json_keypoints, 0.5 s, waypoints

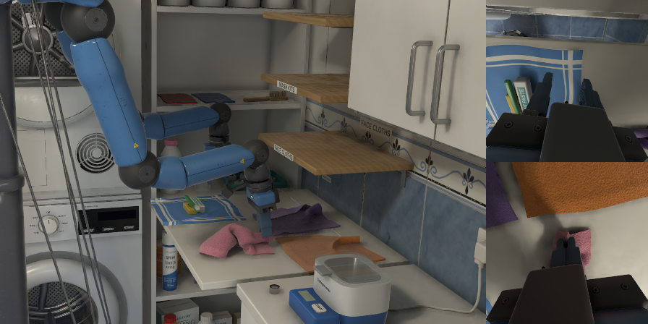R 548 -143 51, 18 -1 -98, -4 -100 0, 4. L 563 309 66, 0 0 -100, 98 -17 0, 45. Base. Camera -122 -1687 677, 35 90 -25, 94 -35 3
{"right": {"points": [526.4, -142.1, 169.0, 548.5, -130.9, 51.0, 547.5, -155.0, 50.9]}, "left": {"points": [563.6, 309.7, 186.4, 595.2, 303.7, 66.3, 531.0, 315.0, 66.6]}, "base": [0.0, 0.0, 0.000]}

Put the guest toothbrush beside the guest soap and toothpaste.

{"right": {"points": [545.7, -142.4, 145.8, 563.8, -131.8, 27.2, 563.0, -154.1, 27.1]}, "left": {"points": [573.6, 317.1, 173.9, 606.3, 315.7, 53.9, 541.1, 317.5, 53.9]}, "base": [-0.3, 0.0, 0.000]}
